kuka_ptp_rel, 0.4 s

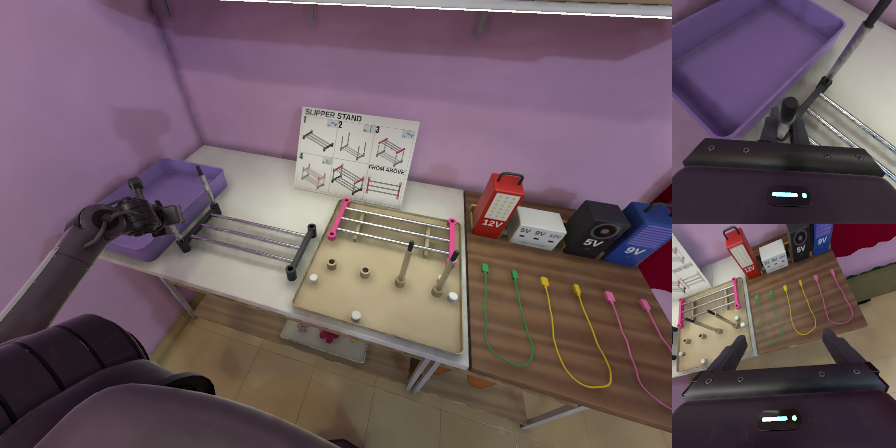R joints 68 116 -47 142 -57 6 -48, 409 -349 344, 67 11 -73, 0 -99 -15, 110. L joints -31 50 42 91 -38 -39 -101, 410 706 121, 50 52 -69, 72 -69 0, 15. Torso joints 732. Base. Head 26 45. Camera 121 32 665, 63 31 -71, 44 -90 0

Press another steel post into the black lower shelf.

R: PTP_REL {A1 0.28, A2 0.67, A3 -0.59, A4 0.02, A5 0.55, A6 0.29, A7 -0.42}
L: PTP_REL {A1 -0.35, A2 0.13, A3 2.85, A4 1.91, A5 -3.44, A6 -1.19, A7 1.71}
L: GRIP(43.7)
